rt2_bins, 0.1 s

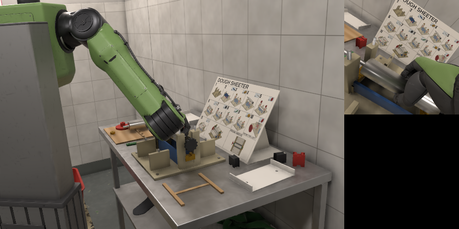R 338 -346 102, 6 5 -100, 57 -82 -1, 33, tips 16 23 124, 21 71 125, 4 71 125, -12 73 121. Base. Camera -816 -555 533, 94 17 -28, 16 -98 -6

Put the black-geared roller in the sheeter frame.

0 128 128 124 128 128 128 206 128 128 128 128 128 128 128 128 128 128 128 128 128 128 128
